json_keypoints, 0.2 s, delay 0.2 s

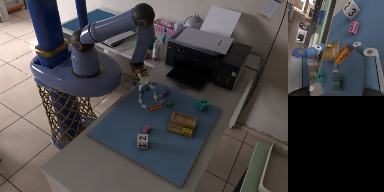R 461 8 87, 74 -56 -37, -29 23 -93, 66, tips 0 -39 146, 37 20 146, -37 20 146. Base. Camera 777 -775 872, -33 68 -66, 88 47 4
{"arm": {"points": [372.4, 74.7, 131.7, 474.0, -2.1, 126.8, 448.8, 17.5, 47.3], "thumb": [0.0, -39.0, 145.7], "index": [36.6, 19.6, 146.4], "middle": [-37.2, 19.7, 146.4]}, "base": [0.0, 0.0, 0.000]}

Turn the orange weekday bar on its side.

{"arm": {"points": [364.1, 69.0, 91.5, 462.7, -7.6, 83.4, 444.0, 7.8, 17.2], "thumb": [0.0, -39.3, 146.1], "index": [33.3, 19.6, 146.2], "middle": [-34.1, 19.4, 146.4]}}
